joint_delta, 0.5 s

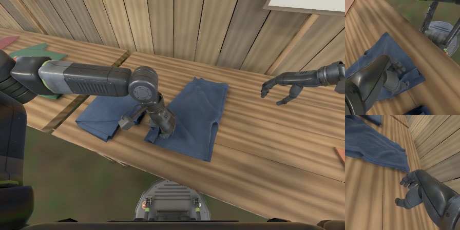R joints 42 76 -14 101 96 -78 -24, 464 -408 913, 0 0 -100, 76 65 0, 44, tips 14 18 125, 21 76 126, 4 77 125, -12 77 121, -27 78 109. L joints 108 30 -99 119 100 -70 -28, 352 57 845, 17 36 -92, 38 83 40, 30, tips 15 -24 124, 21 -69 125, 4 -69 126, -12 -71 121, -27 -72 109. Torso joints 192. Base. Head 0 47. Camera 145 -3 1263, 56 0 -83, 0 -100 0

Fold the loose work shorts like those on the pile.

R500500500500500500500499t500500500i500500500m500500500r500500500l500500499 L488497490500481507504501t500501500i500500500m500500500r500500500l500500500 B500500500 E501500
